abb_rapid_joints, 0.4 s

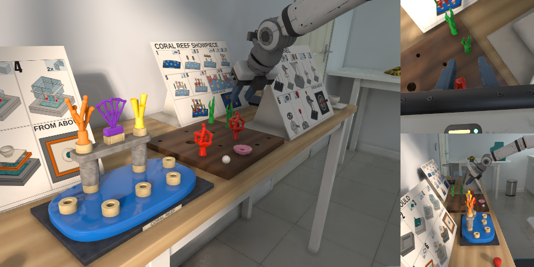R joints 20 8 108 -12 26 17, 596 -217 982, 54 -30 -78, -48 -88 0, 36. Torso joints 326. Base. Camera 163 491 1161, 60 -73 -34, -77 -64 4
MoveAbsJ [20.0,7.8,108.3,-11.8,26.4,17.2], vmax, fine, tool0;
g_MoveTo 36.0;
Set_torso [325.7];
Set_base [0.0,0.0,0.0];

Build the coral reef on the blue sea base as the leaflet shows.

MoveAbsJ [20.7,15.5,106.3,-13.2,20.7,18.3], vmax, fine, tool0;
Set_base [-0.1,0.0,0.0];
